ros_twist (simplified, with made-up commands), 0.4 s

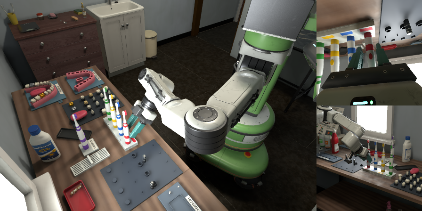R 650 -336 78, 66 -25 -71, 36 93 1, 38. Camera 1027 38 711, -61 -39 -68, -55 84 1

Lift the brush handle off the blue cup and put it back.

twist: {linear: {x: -0.081, y: -0.047, z: 0.005}, angular: {x: 0.00, y: 0.00, z: 0.00}}
gripper: {position: 0.038}
